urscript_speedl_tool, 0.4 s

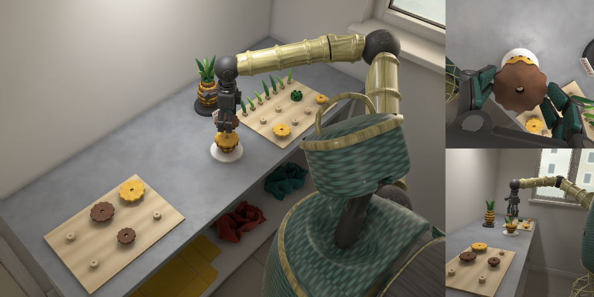R 9 1049 1118, 0 100 -1, 17 1 99, 88. Base. Camera 1997, 0 73 68, 100 1 0

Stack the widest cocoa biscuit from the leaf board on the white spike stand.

speedl(in_tool([0.001, 0.001, 0.098, 0.00, 0.00, 0.00]), a=5)
rq_move(60)
set_base([0.000, 0.000, 0.000])
